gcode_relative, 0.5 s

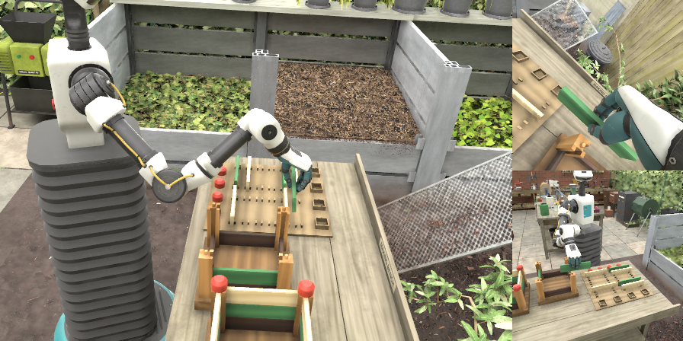R 545 -431 265, 0 0 -100, 99 -17 0, 7, tips 16 34 125, 21 57 126, 4 55 125, -12 50 122, -28 51 110. Base. Camera 24 -1501 1045, 29 79 -53, 95 -32 5

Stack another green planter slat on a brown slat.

G91 G1 X-57.5 Y-90.5 Z-7.4 A0.0 B0.0 C0.0 S0.0
